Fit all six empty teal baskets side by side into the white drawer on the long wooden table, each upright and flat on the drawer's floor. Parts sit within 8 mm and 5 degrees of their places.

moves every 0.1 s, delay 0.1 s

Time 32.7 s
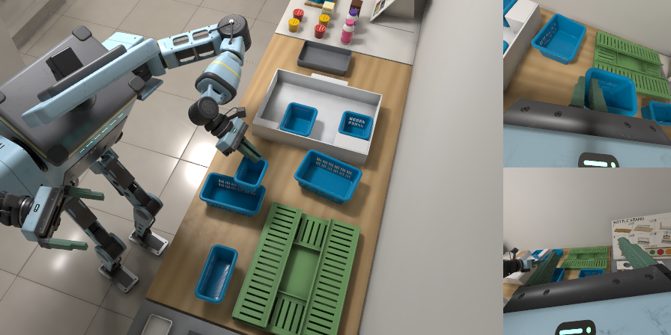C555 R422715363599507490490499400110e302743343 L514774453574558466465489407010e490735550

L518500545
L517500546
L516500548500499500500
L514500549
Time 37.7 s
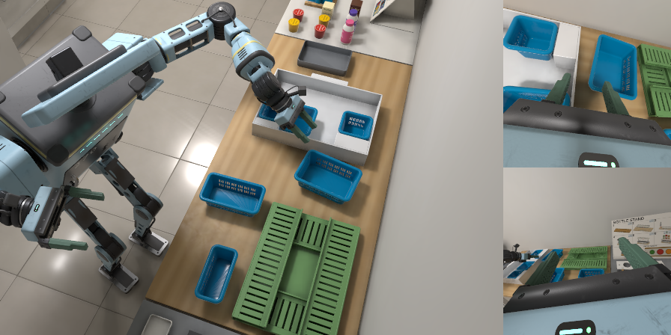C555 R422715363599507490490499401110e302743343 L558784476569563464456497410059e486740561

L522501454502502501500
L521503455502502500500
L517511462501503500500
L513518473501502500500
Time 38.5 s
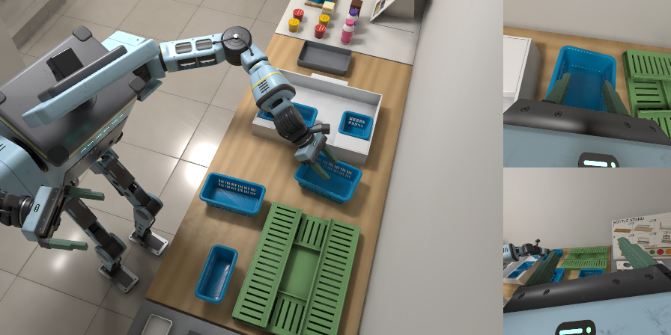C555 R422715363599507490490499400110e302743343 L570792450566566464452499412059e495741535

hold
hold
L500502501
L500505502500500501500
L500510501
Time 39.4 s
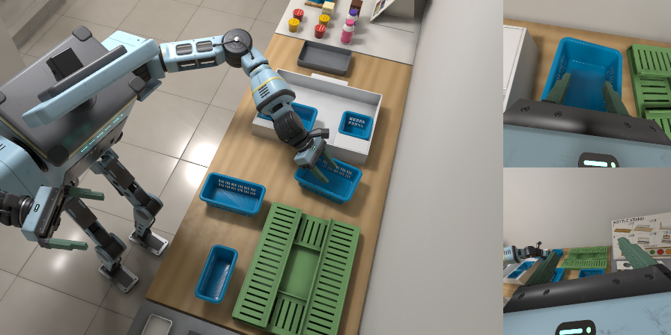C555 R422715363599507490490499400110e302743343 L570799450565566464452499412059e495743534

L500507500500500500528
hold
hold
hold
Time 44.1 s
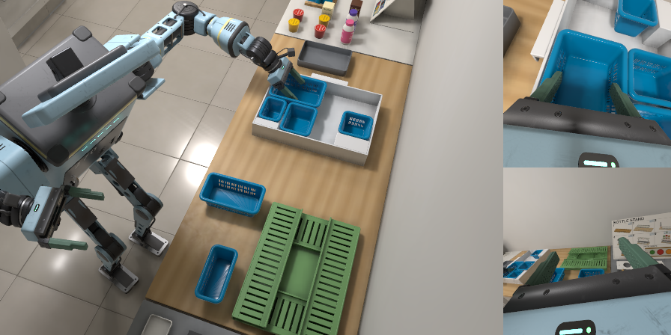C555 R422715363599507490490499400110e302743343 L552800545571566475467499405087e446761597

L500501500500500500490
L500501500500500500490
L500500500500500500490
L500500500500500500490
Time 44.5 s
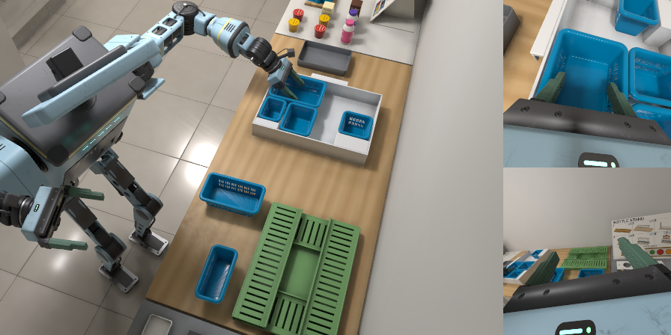C555 R422715363599507490490499400110e302743343 L552801545571566475467499405077e446761597

hold
hold
hold
hold
L500493500
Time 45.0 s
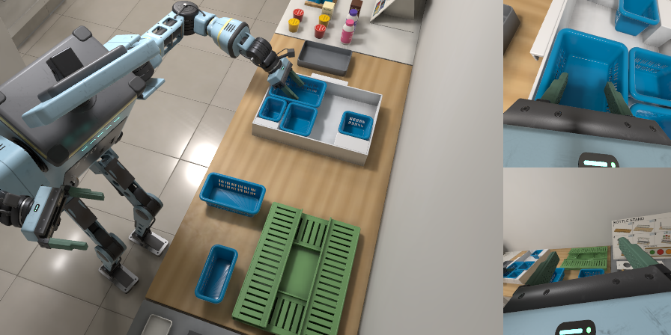C555 R422715363599507490490499400110e302743343 L552801545571566475467499405068e446761597

L500485499
L499474496
L497466490499500500467
L492469479e505498498
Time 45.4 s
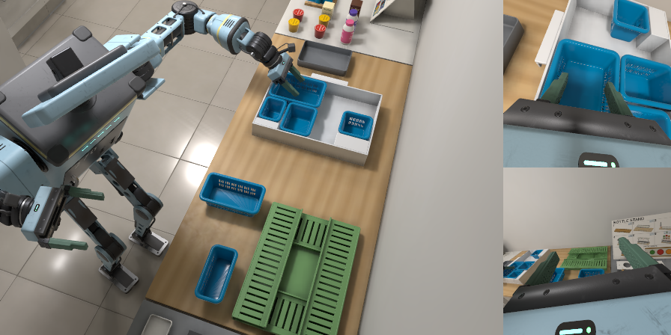C555 R422715363599507490490499400110e302743343 L551790543571566475468499405067e446760597

L487479468e509498496
L484489458499500499500e511497495
L481496452
L480499450499500499500
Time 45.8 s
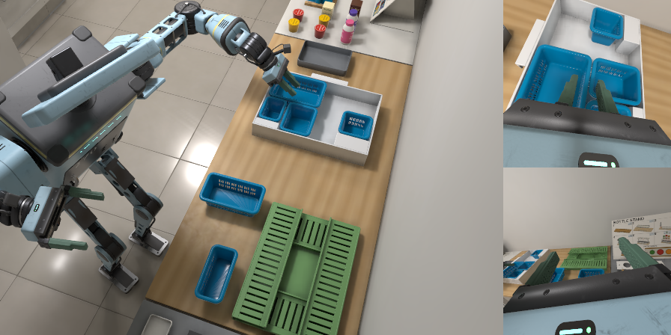C555 R422715363599507490490499401110e302743343 L544784526571565474468498405035e451758594

L480501450499499500500
L480500450498499499500
L480500450
L480500450499500500500
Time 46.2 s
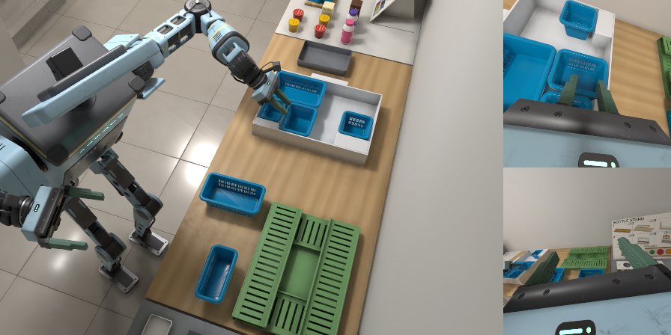C555 R422715363599507490490499401110e302743343 L536784504572564474468497405035e462751588

L480500450499500499500
Re500500501 L480500451498500499500e534478466
L480499451
L481498451499499499500
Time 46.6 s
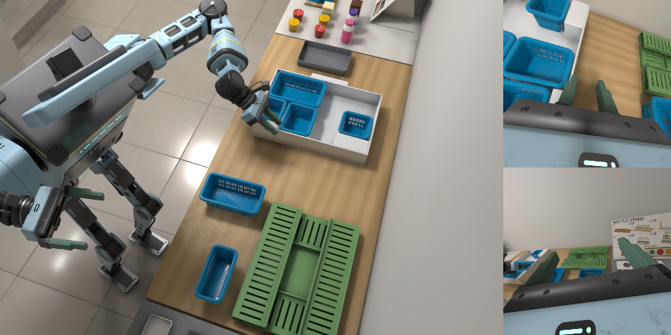C555 R422715363599507490490499401110e302743343 L526784480573562472469495405035e477741574

L480500450499499499500
L480500449498500499500e527481446
L480499450e522481443
L480499451499500499500
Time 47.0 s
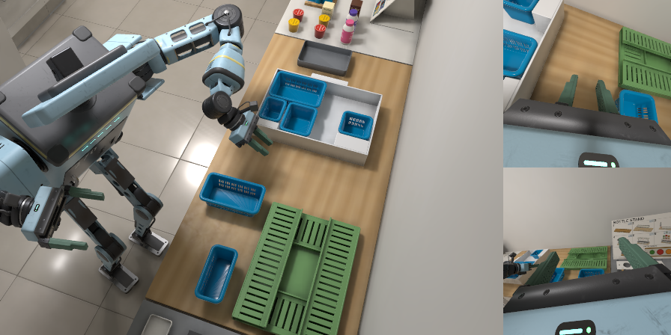C555 R422715363599507490490499401110e302743343 L518784460574561472469494405035e489733550

L480500450
L481500450498499499500e510493440
L480500450e505493440
L480499450e501496443
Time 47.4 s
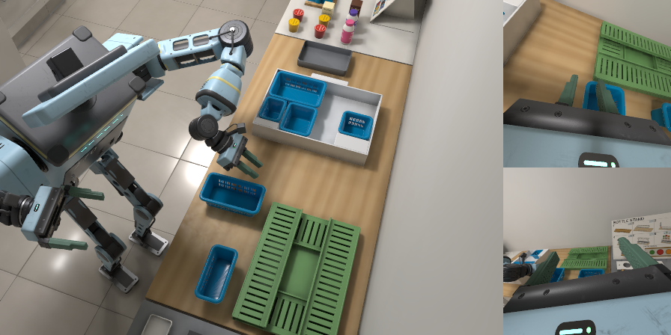C555 R422715363599507490490499401110e302742343 L510784438575560471470492405035e494730524

L480500450499500499500e497499444
L480499450498500499500e493502445
L480499450498500499500e490503448
L480499450e486502449
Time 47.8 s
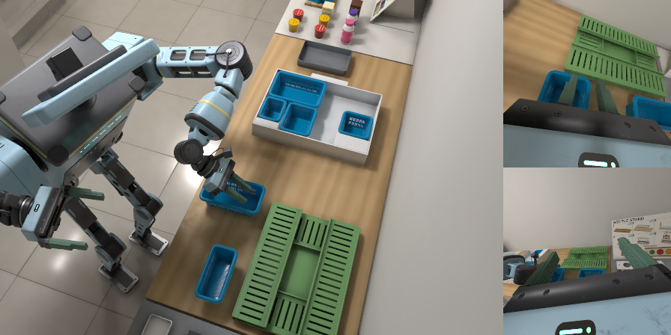C555 R422715363599507490490499401110e302743343 L501784416576558470470490405035e492731500

L480499450499500499500e483505450
L480502450498500499500e481507453
L481505453e479508456
L484511461499500499500
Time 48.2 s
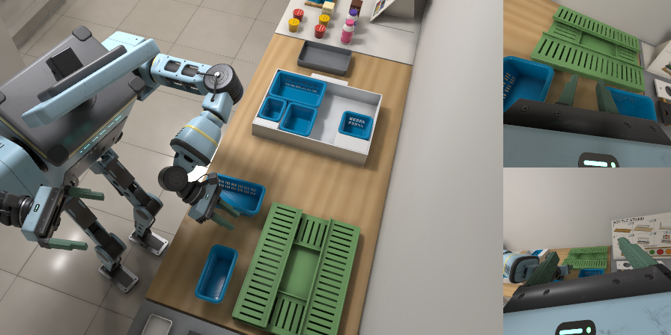C555 R422715363599507490490499401110e302742343 L493785395576557470471489405035e483733479

L488518471499500499500
L493517483
L497512493
L500507499
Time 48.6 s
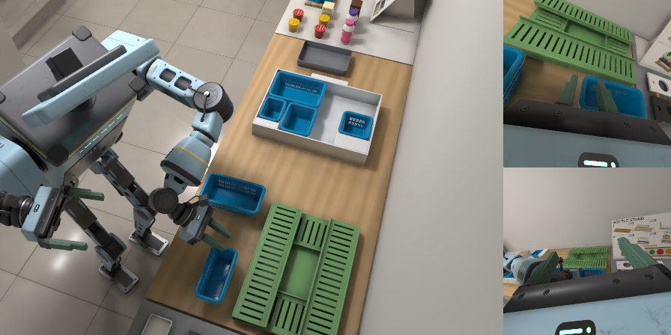C555 R422715363599507490490499400110e302743343 L489791386577556470471489405035e479739470

hold
hold
hold
L500503500
L500506500500500499500
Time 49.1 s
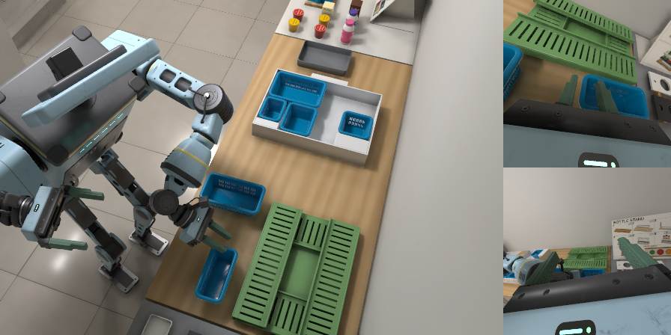C555 R422715363599507490490499400110e302743343 L489792386577556469471488405035e479739470

L500511500
L500515500500500500490
L500513500
L500508500
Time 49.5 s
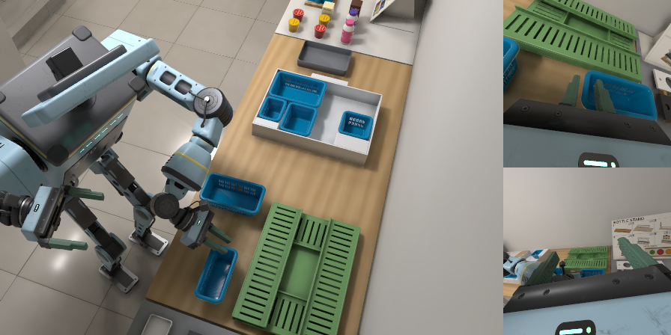C555 R422715363599507490490499400110e302743343 L489798386577556470471489405025e478743469

L499504500
hold
L500500500
L500500500500500500483
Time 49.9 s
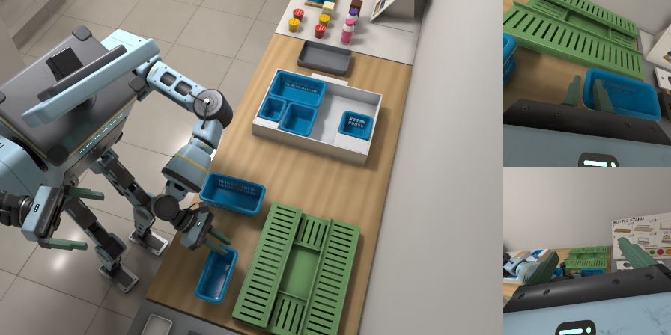C555 R422715363599507490490499400110e302743343 L489799386577556469471489405025e478743469

hold
hold
hold
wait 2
L500493500
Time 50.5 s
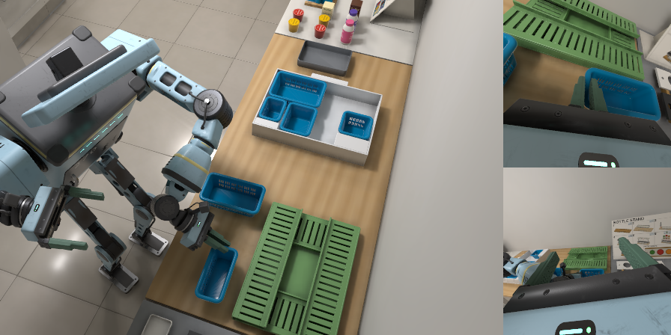C555 R422715363599507490490499400110e302743343 L489799386577556469471489405010e478743469

L500485500
L501472500e501481505
L501461501e500475505
L504455505
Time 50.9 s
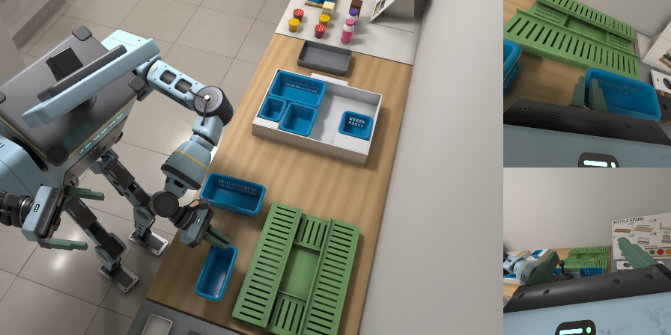C555 R422715363599507490490499400110e302743343 L489790386577556469470489405010e479736471

L508459512
L516470523
L523482533
L528492540e521491544
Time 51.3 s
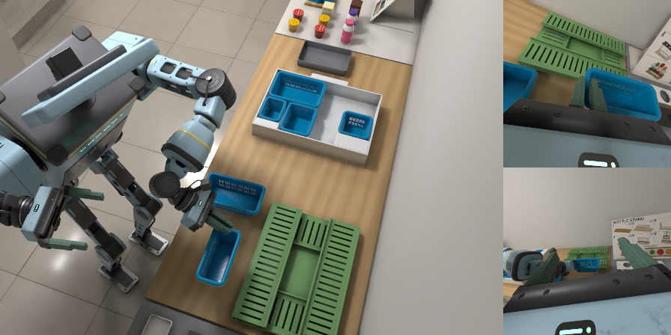C555 R422715363599507490490499400110e302743343 L494775394577556469470489405010e484728482

L530498544e520494548
L531500545500501500500e518497551
L531501545e515500552
L531500545e511500552
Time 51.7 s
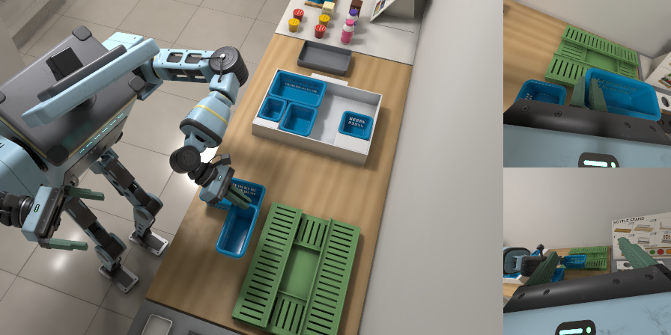C555 R422715363599507490490499400110e302743343 L507773413577556468469488406010e492727504

L531501545
L531500545
L530501545e501505552
L530500545500500500500e497504553
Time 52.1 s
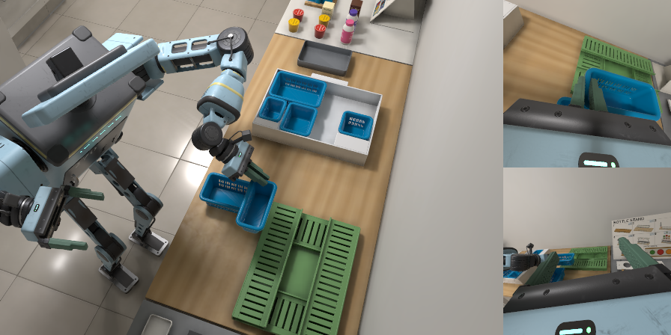C555 R422715363599507490490499400110e302743343 L520773433577556468469489406010e494729527

L530499545e494507553
L531501545e492512550
L531500545500501500500e488511548
L531500545e486511544
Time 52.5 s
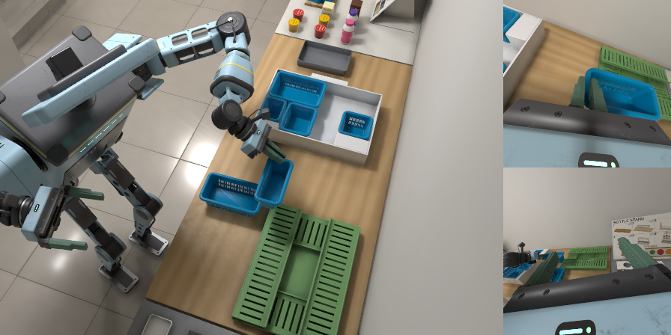C555 R422715363599507490490499400110e302743343 L534773452577555468469489406010e490733549

L530501545e484511542
L531499544
L531501545
L531499545
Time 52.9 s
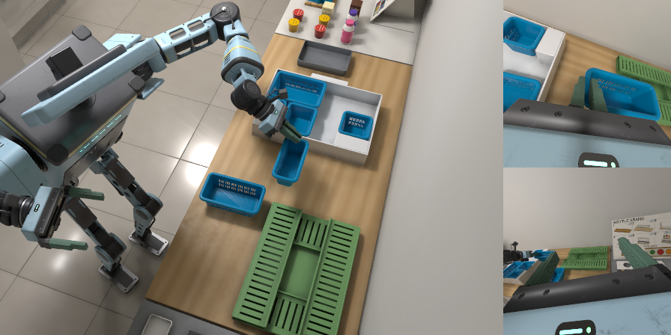C555 R422715363599507490490499400110e302743343 L547773472577555468468489406010e483738565

L530501545
L530500545500501500500
L530500545
L531500545
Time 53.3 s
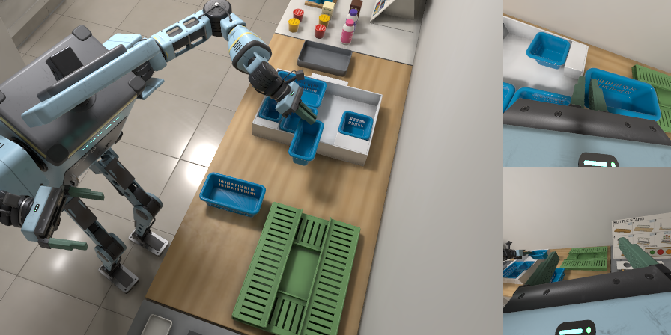C555 R422715363599507490490499400110e302743343 L560773492576555467467489406010e476743576

L531500545
L530500544
Re500500501 L529502542e495500505
L524508536e497499503
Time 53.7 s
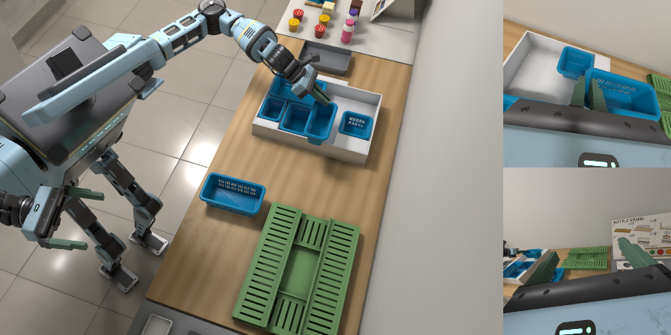C555 R422715363599507490490499400110e302743343 L573774511576556467467489406010e472745579

L518512527
L510515516500501500500
L505512506
L501507502
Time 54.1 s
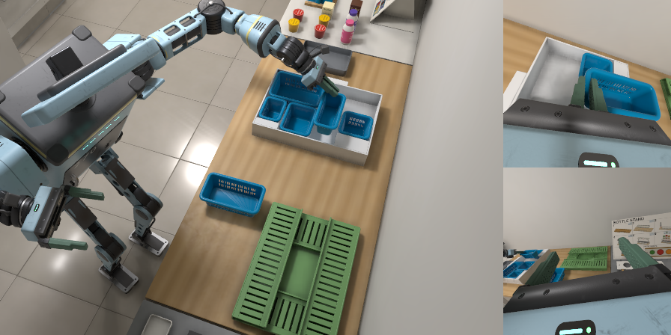C555 R422715363599507490490499400110e302743343 L580779521576555466466489406010e472746579

hold
hold
hold
L500508500
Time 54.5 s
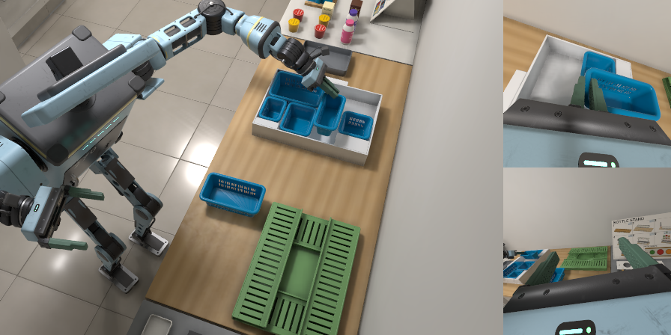C555 R422715363599507490490499400110e302743343 L580780522576555466466489406010e472746580

L500516500
L500522501
L500523501
L500522501
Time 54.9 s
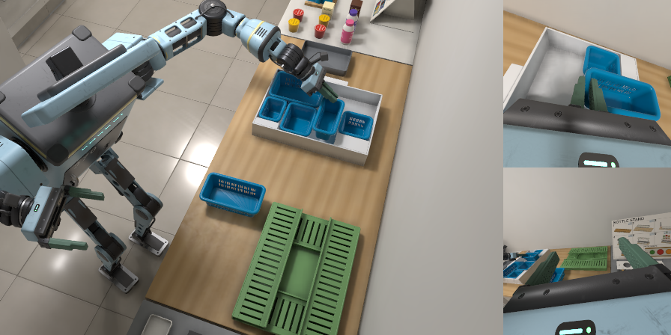C555 R422715363599507490490499400110e302743343 L580790522576555466466489406010e473747579

L500518500
L500514500
L500511500
L499509500
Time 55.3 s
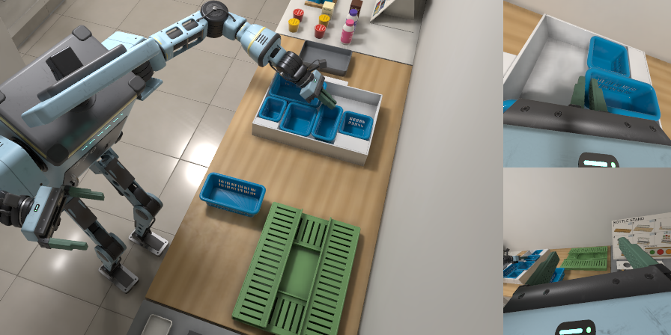C555 R422715363599507490490499400110e302743343 L580795522576555466466489406010e473748578

L500506500500500500512
L500503500
hold
hold
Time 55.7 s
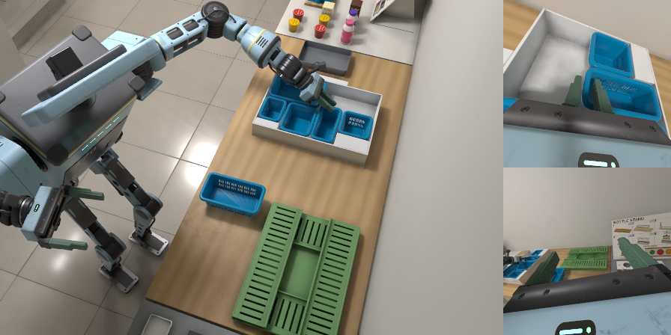C555 R422715363599507490490499400110e302743343 L580797522576555466466489406022e474748578

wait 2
L500494500
L499486499
L494476493
L488471487501500500509
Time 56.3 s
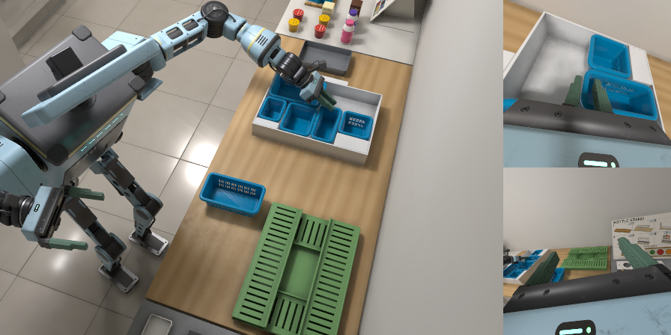C555 R422715363599507490490499400110e302743343 L580793521576555466466489406022e473748579

L479476478501500501500
L471486470501500501500
L466494466502499501500
L464499464502499501500
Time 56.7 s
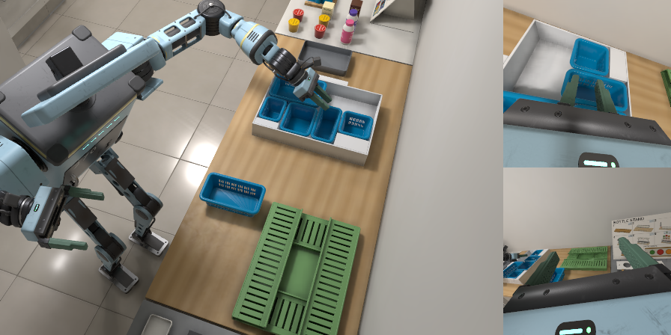C555 R422715363599507490490499400110e302743343 L570784511576557467467490406031e471747581

Re500500501 L464501462502500501500e506494494
L464500462501500501500e509492491
L463499462501500502500e511492488
L463501462502500502500e514493484
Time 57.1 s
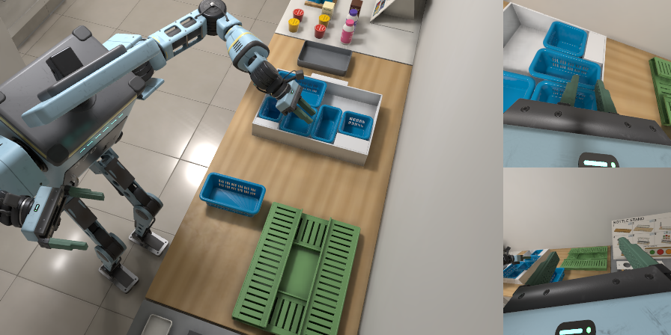C555 R422715363599507490490499400110e302742343 L554784494575558469468492406031e474745577

L463501462502500501500e515491481
L463501462502499501500e518489476
L464500462502499501500e520488470
L464500462502500502500e520488466
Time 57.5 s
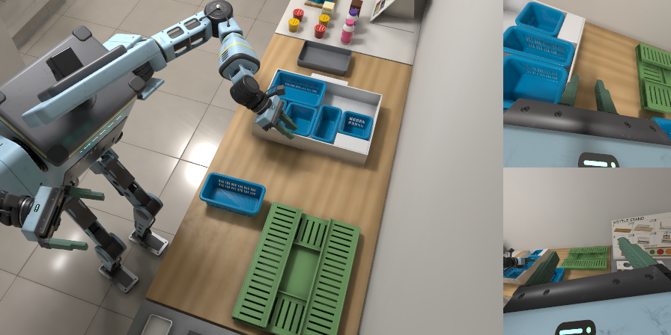C555 R422715363599507490490499400110e302742343 L538784478574560472469494405031e482740567

L463500462502500502500e519486464
L463501463e518486458
L463500463502500501500
L463499462502500501500
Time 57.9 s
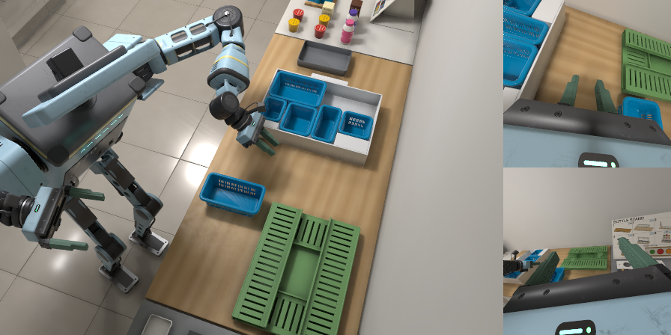C555 R422715363599507490490499400110e302742343 L522784461573562473469496405031e490734549

L463502462502499501500e513491446
L464501462502499501500e509490444
L464501463502500501500e504491443
L466504465502500501500e501493447
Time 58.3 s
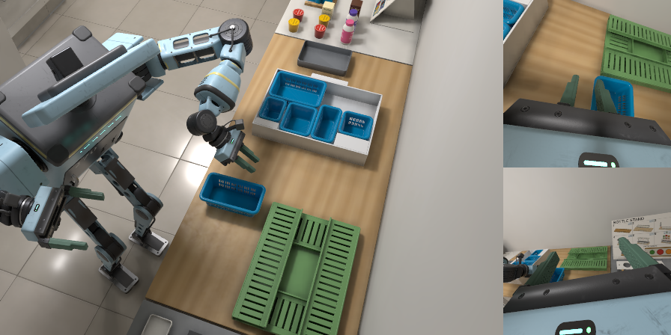C555 R422715363599507490490499401110e302742343 L506785445573564476470498405031e494731525

L472511471
L479517479501500501500
L488517488
L495512495
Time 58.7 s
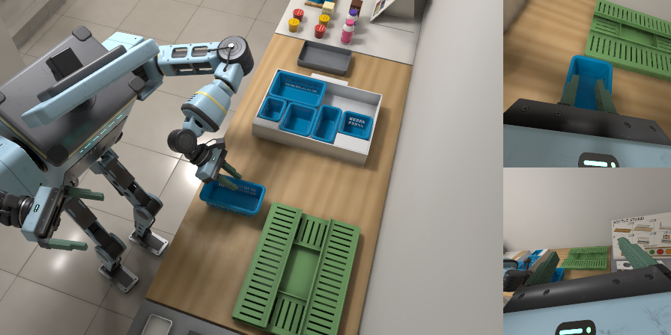C555 R422715363599507490490499401110e302742343 L494790434572566477470499405031e494733509

L499506499
hold
hold
L499503500
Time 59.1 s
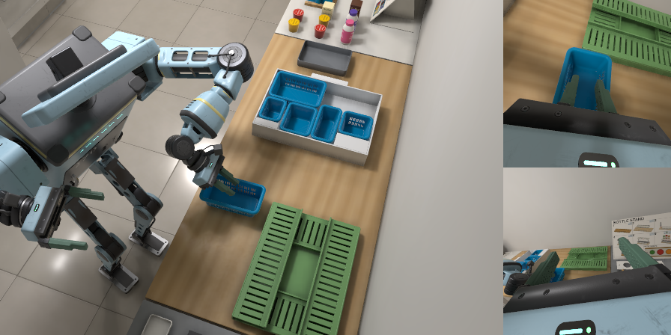C555 R422715363599507490490499400110e302742343 L494792433572566477470499405031e494734508

L499506500499500501500
L499511500
L500515501
L500517500e500508495
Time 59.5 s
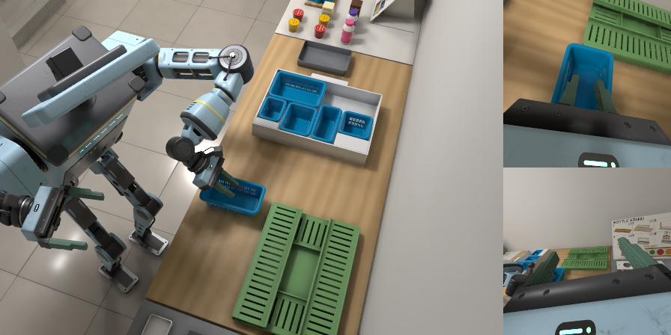C555 R422715363599507490490499400110e302742343 L494797433571566477470498405031e494737508

L500516500500500500506e499505494
L500512500e500505497
L500507500500500500524
hold
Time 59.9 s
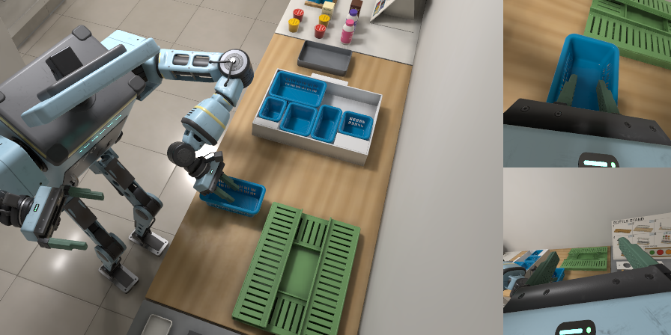C555 R422715363599507490490499400110e302743343 L493802433571567477470498405051e495739506

hold
L500500500
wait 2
L500493500
L500484500
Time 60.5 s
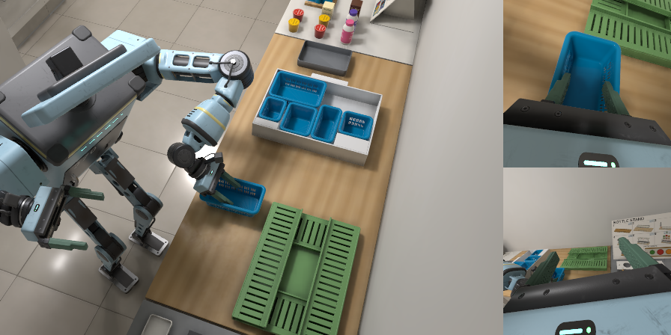C555 R422715363599507490490499400110e302742343 L494801433571566477470498405059e495739506

L500470500
L501459501e497475510
L505456505
L512459510
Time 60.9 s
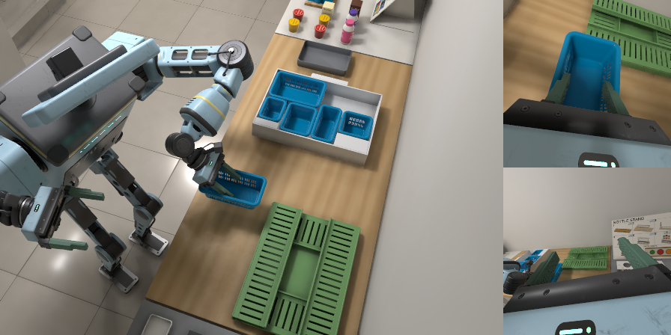C555 R422715363599507490490499400110e302742343 L494786434571566477470499405059e494730511

L523471520
L532484529e500496547
L537494535e498501552
L540498537
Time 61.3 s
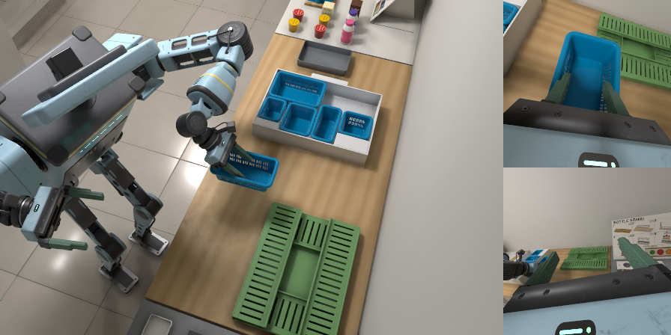C555 R422715363599507490490499400110e302742343 L507777445571566477470499405059e493727530

L541501538500501500500
L541500539
L540500539e487512545
L540500538e485509542
